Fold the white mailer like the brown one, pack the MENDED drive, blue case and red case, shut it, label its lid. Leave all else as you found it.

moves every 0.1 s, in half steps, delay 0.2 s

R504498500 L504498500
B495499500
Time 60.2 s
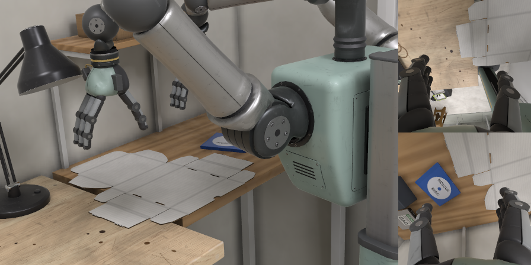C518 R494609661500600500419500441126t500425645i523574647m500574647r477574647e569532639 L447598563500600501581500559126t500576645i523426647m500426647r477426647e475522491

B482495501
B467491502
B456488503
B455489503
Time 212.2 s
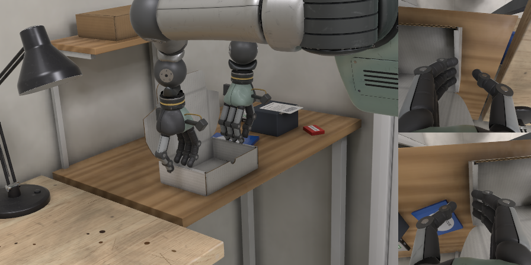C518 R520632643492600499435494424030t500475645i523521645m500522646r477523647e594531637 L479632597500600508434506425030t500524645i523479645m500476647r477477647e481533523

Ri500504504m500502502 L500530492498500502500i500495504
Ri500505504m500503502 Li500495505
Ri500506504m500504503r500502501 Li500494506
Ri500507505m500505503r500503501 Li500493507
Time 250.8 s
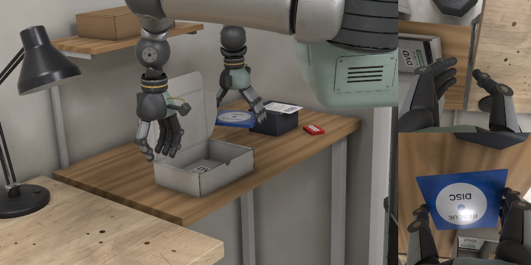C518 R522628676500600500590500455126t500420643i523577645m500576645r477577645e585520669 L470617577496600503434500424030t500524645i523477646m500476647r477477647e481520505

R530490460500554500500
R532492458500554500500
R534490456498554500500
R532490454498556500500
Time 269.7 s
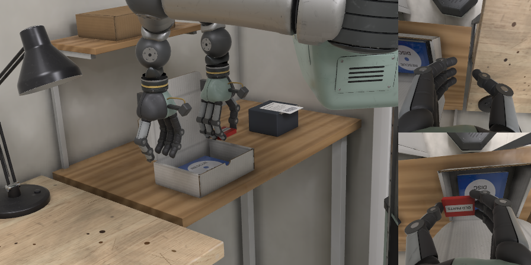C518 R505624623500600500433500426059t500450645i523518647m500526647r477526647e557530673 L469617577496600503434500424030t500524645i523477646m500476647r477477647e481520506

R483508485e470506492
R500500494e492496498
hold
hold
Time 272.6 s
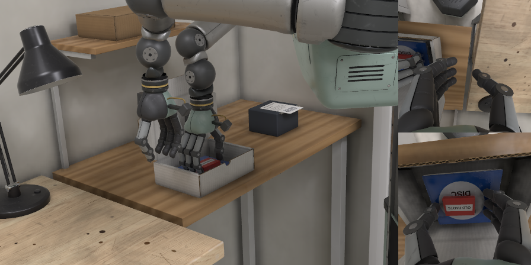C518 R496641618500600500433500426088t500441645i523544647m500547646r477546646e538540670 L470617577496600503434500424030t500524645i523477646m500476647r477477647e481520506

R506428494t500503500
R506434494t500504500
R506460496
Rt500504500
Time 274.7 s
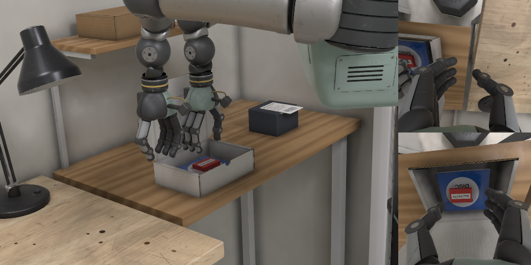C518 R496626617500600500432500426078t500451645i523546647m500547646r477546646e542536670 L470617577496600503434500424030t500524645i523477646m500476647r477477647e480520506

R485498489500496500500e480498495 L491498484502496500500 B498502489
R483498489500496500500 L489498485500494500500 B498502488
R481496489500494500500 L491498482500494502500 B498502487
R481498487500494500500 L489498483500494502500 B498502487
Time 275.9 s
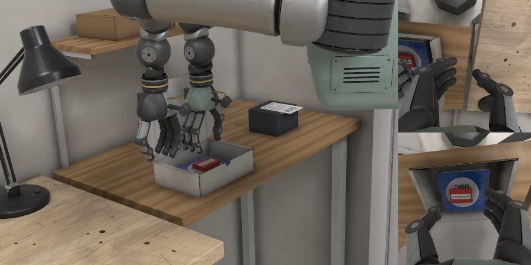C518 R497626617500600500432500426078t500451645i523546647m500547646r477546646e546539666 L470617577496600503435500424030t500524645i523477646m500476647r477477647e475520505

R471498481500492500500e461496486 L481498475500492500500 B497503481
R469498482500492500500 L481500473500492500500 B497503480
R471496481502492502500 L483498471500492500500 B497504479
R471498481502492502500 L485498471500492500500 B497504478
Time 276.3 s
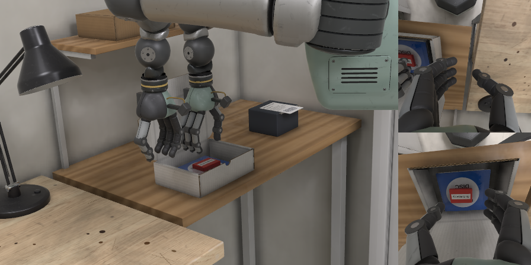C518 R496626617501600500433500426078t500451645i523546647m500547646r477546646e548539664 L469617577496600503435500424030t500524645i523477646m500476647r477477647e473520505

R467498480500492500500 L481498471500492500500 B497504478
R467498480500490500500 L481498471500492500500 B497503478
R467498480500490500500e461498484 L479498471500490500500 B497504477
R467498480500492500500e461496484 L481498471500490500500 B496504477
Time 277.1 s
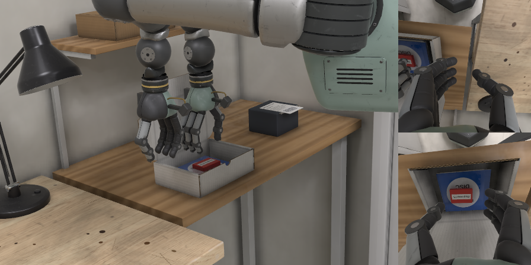C518 R497626617500600500433500426078t500451645i523546647m500547646r477546646e553539658 L470617577496600503435500424030t500524645i523477646m500476647r477477647e468520506

R465498480500490500500 L478498469500490500500e489502477 B496504476
R465498478502490500500 L478500467500490500500e489500475 B496504475
R463498476502490500500 L478498467500490500500e487502471 B496504475
R463498476500490500500 L478496467500490500500e487500471 B497504474
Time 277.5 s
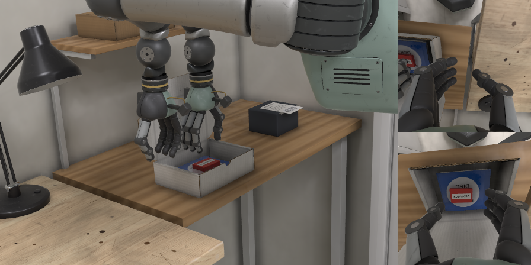C518 R497626617500600500433500426078t500451645i523546647m500547646r477546646e556539655 L470617577496600503435500424030t500524645i523477646m500476647r477477647e465519506

R463498478500490500500 L476498467500490500500 B497504475
R463498478500490500500 L476500469500490500500 B496504475
R461498476500490502500 L476500467500490500500 B496505474
R463496476500490502500 L478498467500490500500 B497505474
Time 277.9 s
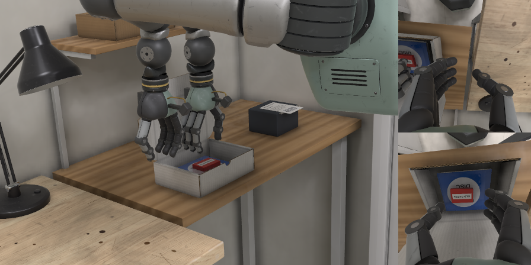C518 R497626617501600500433501426078t500451645i523546647m500547646r477546646e559539650 L470617577496600503434500425030t500524645i523477646m500476647r477477647e462519507

R463496476500490500500 L476498465500490500500 B497504474
R463498478500490500500 L474498467500490500500 B496504475
R463500480500490500500 L476498469500490500500 B496504475
R463498478500490500500 L478498469500490500500 B496504475
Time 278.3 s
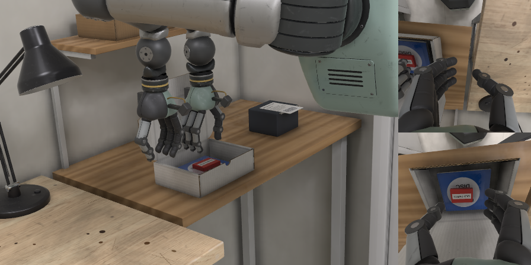C518 R497626617500600500433500426078t500451645i523546647m500547646r477546646e561539646 L470617577496600503434500425030t500524645i523477646m500476647r477477647e459519508

R463498476500490502500 L478498467500490500500 B496504474
R465498478500490502500 L478498469500490500500 B497505475
R465498478502490500500 L478498469500490500500 B497505475
R463498478502490500500 L476500469500490500500 B497504476
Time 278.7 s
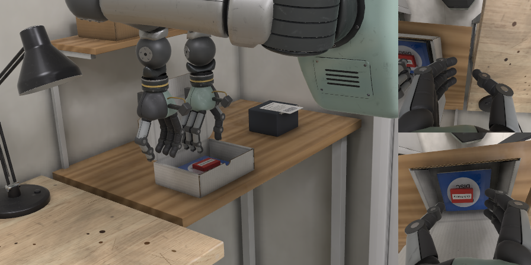C518 R497626617500600500432500426078t500451645i523546647m500547646r477546646e564539640 L470617578496600503434500425030t500524645i523477646m500476647r477477647e456520508

R463498478500490500500 L476500469500490500500 B496504475
R465498480500490500500 L481498471500490500500 B496504476
R467498480500492500500 L481498471500490500500 B497504476
R467498480500492502500 L478498469500490502500e491494476 B497504476
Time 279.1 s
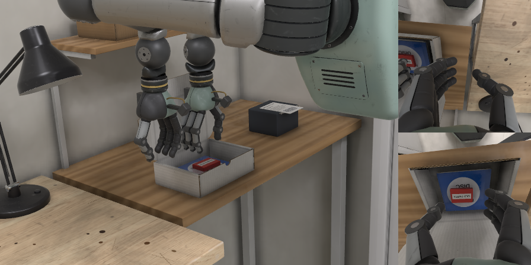C518 R497626617500600500433500426078t500451645i523546647m500547646r477546646e565539635 L470617578497600503434500425030t500524645i523477646m500476647r477477647e453520509

R467498482500490502500 L479498471500492500500 B497504477
R467498482500490500500 L481498473500492500500 B496504478
R467498480500492500500 L481498473500490500500 B497503478
R471498479500492500500 L483498473500490500500 B497503478
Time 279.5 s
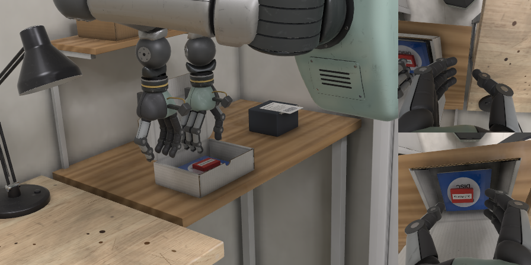C518 R497626617500600500433500426078t500451645i523546647m500547646r477546646e567538629 L470617578496600503434500425030t500524645i523477646m500476647r477477647e451519510

R471498481500492500500 L483498475500492500500 B497504478
R471498483500492502500 L483498477500492500500 B497504479
R471498483500492502500 L483498475500492500500 B497503480
R471498483502492500500 L483498475500492500500 B497503480
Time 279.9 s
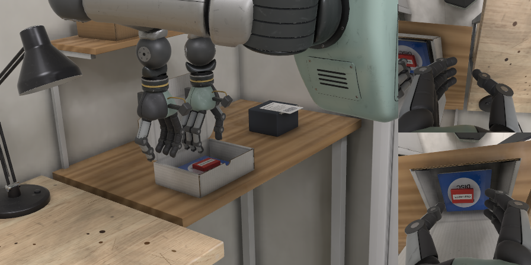C518 R497626617501600500432500427078t500451645i523546647m500547646r477546646e567538623 L470617578496600503434500425030t500524645i523477646m500476647r477477647e448519511

R475498483500492500500 L485498477500492502500 B497503481
R477498483500492500500 L485498479500494502500 B498503482
R477500485500492500500 L485498479500494500500 B498503482
R477500487500494500500 L485498479500492500500 B498503483
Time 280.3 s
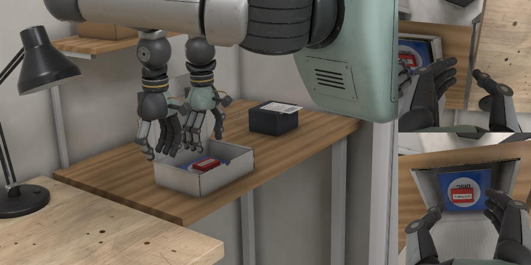C518 R497626617500600500432500427078t500451645i523546647m500547646r477546646e568537617 L470617578496600504434500425030t500524645i523477646m500476647r477477647e446520512

R477498487500494502500 L487498481500492500500 B497503484
R479496485500494502500 L489498481500494500500 B497503485
R481498487500494500500 L491498480500496500500 B498502485
R483498487500494500500 L491498482500494500500 B498502486
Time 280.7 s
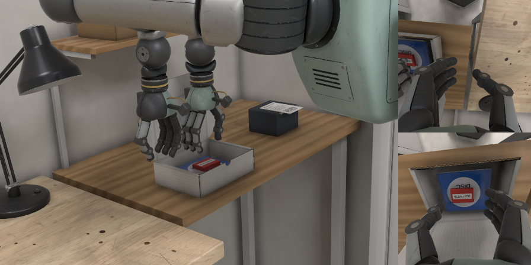C518 R497626617500600500432500426078t500451645i523546647m500547646r477546646e568537612 L469617578496600504434500424030t500524645i523477646m500476647r477477647e445520512

R484498491500494500500 L489498485498494500500 B498502486
R486498491 L489498487498496500500 B498502487
R485498489502496500500 L491498486500496500500 B499502488
R485498489502496502500 L493498486500496500500e498496492 B498502489
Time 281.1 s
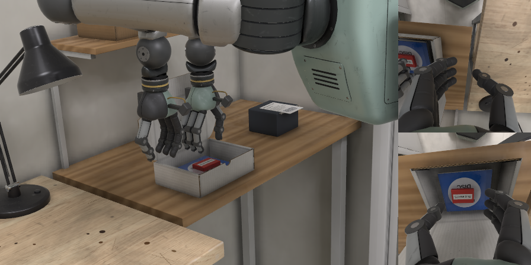C518 R497626618500600500432500426078t500451645i523546647m500547646r477546646e567537607 L470617578497600503434500425030t500524645i523477646m500476647r477477647e443521513

R487498489500496502500 L493498486500496502500 B498502489
R490498491500496500500 L493498486500496502500 B499502490
R492498492500496500500 L495498488500496500500 B499502492
R492498494500496500500 L494498492500496500500 B499501493
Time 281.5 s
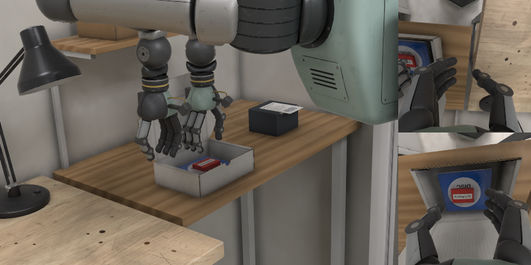C518 R497626618500600500432500427078t500451645i523546647m500547646r477546646e567537603 L470617578496600503434500425030t500524645i523477646m500476647r477477647e443520514

R494498492 L496498492 B499501493
R496496492500498500500 L500496492500498500500 B499501494
R498498494 L500498494 B499501494
R498498494500498502500 L500498494500498500500 B499500495
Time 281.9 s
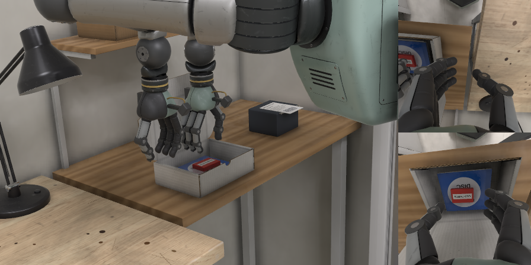C518 R497626617500600500432500427078t500451645i523546647m500547646r477546646e566536599 L470617578496600503434500425030t500524645i523477646m500476647r477477647e442520514

R500498496 L500498494 B500500496
R502498498 B500501498
L502498498
L500498498
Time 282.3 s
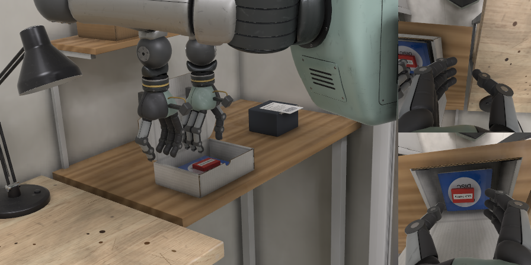C518 R497626618500600500432500427078t500451645i523546647m500547646r477546646e566536598 L470617578496600503434500425030t500524645i523477646m500476647r477477647e442520515

R504498496
hold
hold
hold
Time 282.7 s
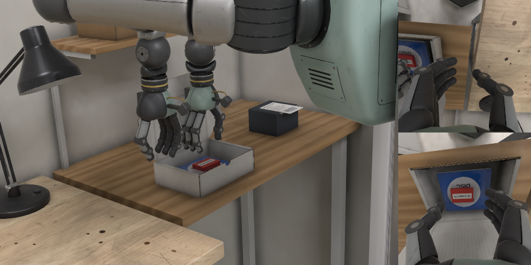C518 R497626617500600500432500427078t500451645i523546647m500547646r477546646e565536598 L470617578497600503434500425030t500524645i523477646m500476647r477477647e441520515

hold
hold
R524480509504484506500i500499500m500498500r500498500 L506476498504516506500t500502500i500499500m500499500r500499500e502474498
R545460522511468511500t500504500i500496500m500495500r500495500 L510452498509532512500t500505500i500495500m500496500r500495500e501454490
R560448531513460515500t500508500i500492500m500492500r500492500 L514444503513540513500e501460486
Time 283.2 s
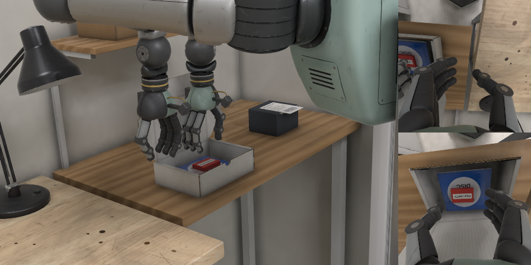C518 R497626618500600500432500427078t500451645i523546647m500547646r477546646e565536598 L470617578496600503434500425030t500524645i523477646m500476647r477477647e441520515

R566444535515454519500t500511500i500490500m500489500r500489500e612456571 L515450521513546515500t500504500e504472496
R566440539517448519500t500510500i500488500m500488500r500488500e617446558 L510458540515550517500m500498500e508478510
R554440541517446519500t500510500i500488500m500488500r500488500e608452543 L507466554515554517500
R536442546517446519500t500511500i500495500m500495500r500495500e596466529 L505472560517554517500
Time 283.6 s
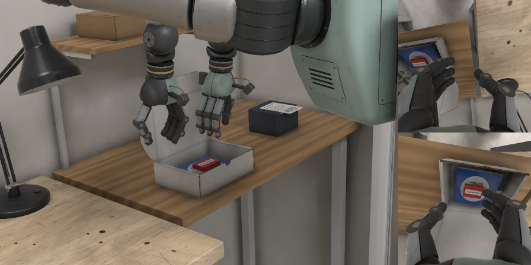C518 R507616624488599508454501411066t500457645i523540647m500540646r477540646e587530614 L471607580489599513415498447038t500528645i523473647m500473647r477473647e442512513

R513444551515446519500t500505500i500495500m500495500r500496500 L503474560517552517500
R491446559515450517500t500505500r500498500 L497474560515550517500
R471458564513460513500t500504499i500497499r500497500 L481480563513540513500
R457476564511470511500t500501500i500499500m500500501r500500501 L467494562508528508500
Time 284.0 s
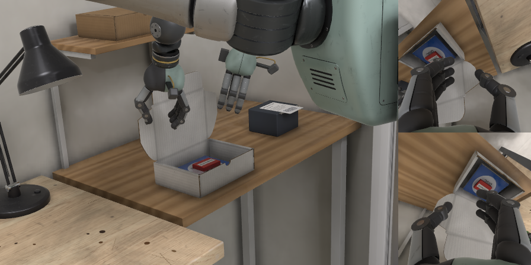C518 R514604635470595511493510401046t500467645i523531647m500531646r477530646e609521622 L472600593485594530402490483040t500529645i523472647m500472647r477472647e443509514

R454508548t500502500i500499500m500499500r500499500 L464518548504512504500
R462534532502496502500t500508498i500495499m500495499r500496499 L472536535502504502500
R481546511t500501500i500499500m500499500r500499500 L489546517
R496542498 L500540504
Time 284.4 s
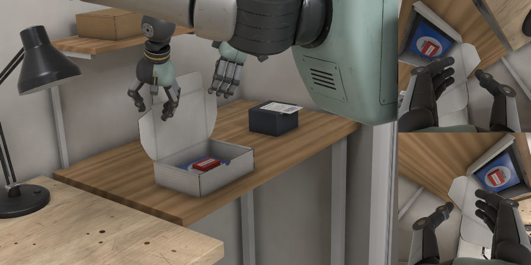C518 R506599648460591510514517402042t500469645i523528647m500529647r477529647e606520621 L466599606486591539401483503040t500529645i523472647m500472647r477472647e443511516

R504526494i500502501 L508522498
R506508496m500501500 L506506498
R504500498i500501500 L504500498
hold
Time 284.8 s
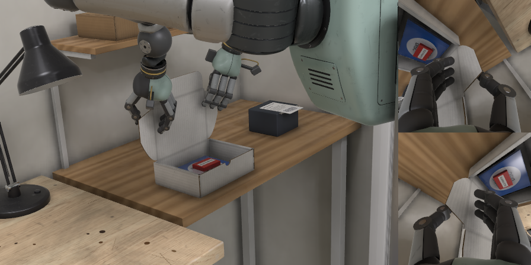C518 R502608649460591510514517402039t500471645i523527647m500527647r477527647e602525620 L464608609486591539402483503040t500529645i523472647m500472647r477472647e443516518

hold
hold
R504498498
hold
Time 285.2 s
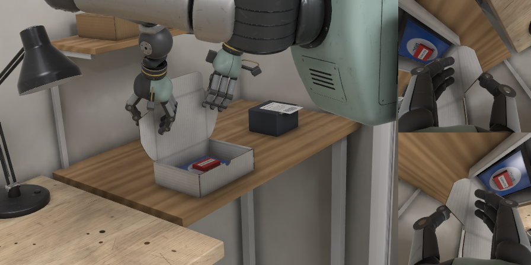C518 R503608649460591510514517402039t500471645i523528647m500528647r477527647e602526620 L464608609485591539402483503040t500529645i523472647m500472647r477472647e443516518

R506498498 L504496496
R508498498 L504494496
hold
hold
